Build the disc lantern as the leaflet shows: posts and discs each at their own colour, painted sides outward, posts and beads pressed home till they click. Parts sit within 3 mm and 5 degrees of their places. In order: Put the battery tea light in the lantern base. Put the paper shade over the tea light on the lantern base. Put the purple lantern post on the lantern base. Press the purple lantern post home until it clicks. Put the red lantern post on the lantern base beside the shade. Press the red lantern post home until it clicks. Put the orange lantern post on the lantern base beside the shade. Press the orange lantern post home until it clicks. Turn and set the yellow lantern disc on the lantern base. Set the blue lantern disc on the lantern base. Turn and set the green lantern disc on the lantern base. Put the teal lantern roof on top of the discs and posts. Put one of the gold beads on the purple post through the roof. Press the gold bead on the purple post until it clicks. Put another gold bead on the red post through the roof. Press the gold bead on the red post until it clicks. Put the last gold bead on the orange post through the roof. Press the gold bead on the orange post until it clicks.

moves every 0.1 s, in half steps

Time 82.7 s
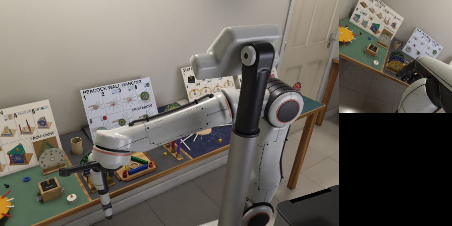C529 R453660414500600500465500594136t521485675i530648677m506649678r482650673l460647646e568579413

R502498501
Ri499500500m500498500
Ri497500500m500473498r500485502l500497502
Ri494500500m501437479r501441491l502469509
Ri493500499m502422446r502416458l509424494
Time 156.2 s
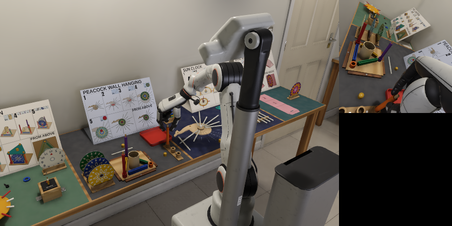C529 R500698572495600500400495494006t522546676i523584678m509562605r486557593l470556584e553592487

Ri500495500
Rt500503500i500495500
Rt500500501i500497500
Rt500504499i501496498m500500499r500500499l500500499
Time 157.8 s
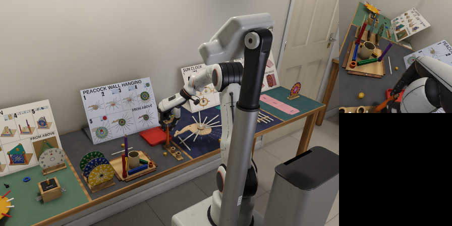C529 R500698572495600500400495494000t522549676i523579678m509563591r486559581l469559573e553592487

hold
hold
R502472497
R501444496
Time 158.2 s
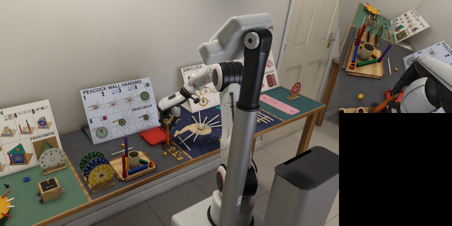C529 R500694572495600500400495494001t522549676i523579678m509564589r486560580l469559572e553591486

R496422488
R488418472
R473432443
R462454421
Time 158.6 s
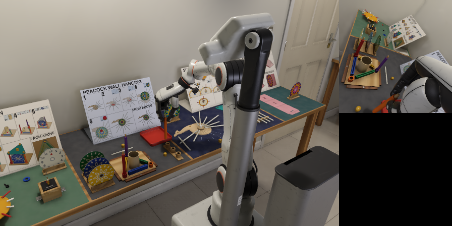C529 R496679563495600500400495494001t522549676i523579678m509564589r486560580l469559572e554586476

R457466407
R455468406
R455470406
R458474409
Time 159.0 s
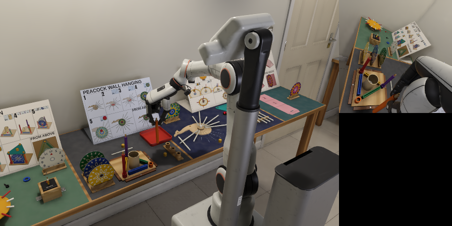C529 R485672541496600501400496494001t522549676i523579678m509564589r486560580l469559572e556580455

R460492413
R464516422
R478554454
R492580483
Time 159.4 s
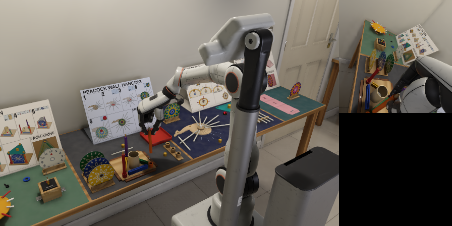C529 R480680529496600500400496494001t522549676i523579678m509564589r486560580l469559572e557579449

R501580498
R503556502
R503528499
hold
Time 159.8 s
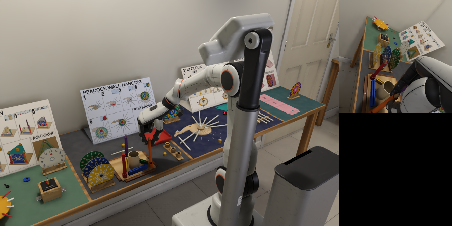C529 R480690529495600499400495494001t522549676i523579678m509564589r486560580l469559572e555580454

hold
hold
hold
Rt502513496r499501499
R502500501
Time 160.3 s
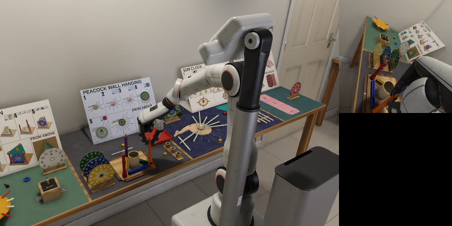C529 R480690529495600500400495494001t522549676i523579678m509564589r486561579l469559572e555580454

hold
hold
R502498501
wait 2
R507502500499500504500
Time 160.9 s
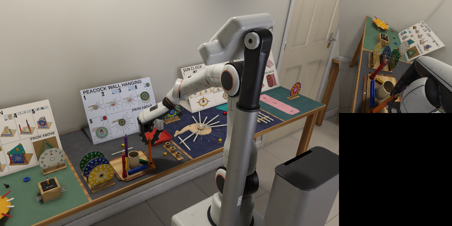C529 R480690530495600500400495494001t522549676i523579678m509564589r485561579l469559572e555580454

R513504502499500509500
R512502501
hold
hold
hold
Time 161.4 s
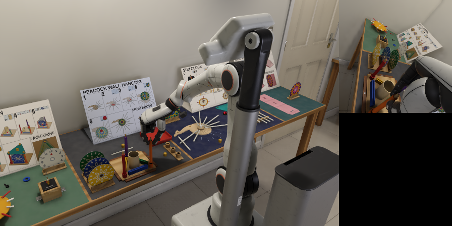C529 R481691530491600499401491494001t522549676i523579678m509564589r485561579l469559572e555580455

R500504500
R501508498
R501508498
R501508498
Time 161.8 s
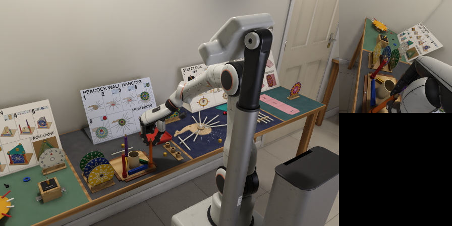C529 R481692530491600499401491494001t522549676i523579678m509564589r485561579l469559572e555580455

R501508498
R501508498
R502508501
R502510501
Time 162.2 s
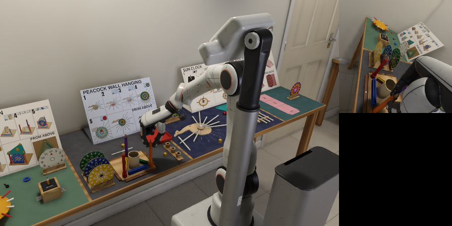C529 R481694530491600499401491494001t522549676i523579678m509564589r485561579l469559572e554580456

R503510499
R501508498
R501506498
R501506498
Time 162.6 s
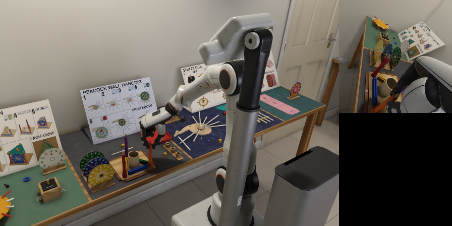C529 R481697530491600499401491494001t522549676i523579678m509564589r485561579l469559572e554580457

R501504498
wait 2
Rt501507498i501494498
Rt499500500i500499500
Rt500499500i500501500
Rt500498500i500502500
Ri500502500
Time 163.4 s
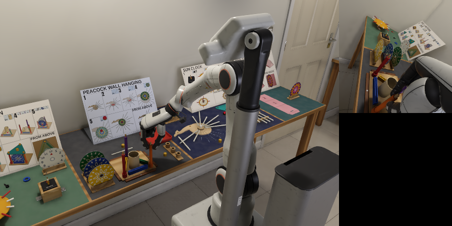C529 R481697530491600499401491494004t522547676i523581678m509564589r485561579l469559572e554580458

Rt500498500i499503500
Rt500497500
Rt500498500i499505500m500500503r500499502l500499502
Rt500500501m500496506r501495505l500500505
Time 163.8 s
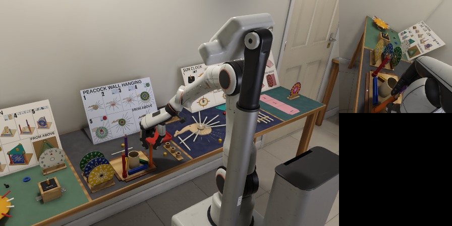C529 R481697530491600499401491494009t521544676i522585678m510563590r486560580l468559573e554580458

Rt500501500m500498510r500497509l501498505
R502492501t500501500i500502500m500499505r500499505l501497508
R502480501m499500504r500500504
R500472500m499500503r500500503l500500504
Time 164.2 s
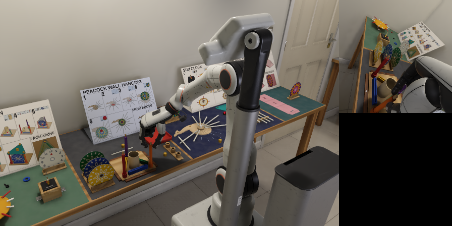C529 R481694530491600499401491494007t521546676i522588678m509561599r486557588l469556582e554580456

R498472499l501500503
R497480501i499500500m500500503r500500503
R500490500m500500503r500500503
Rm500500503r500500503
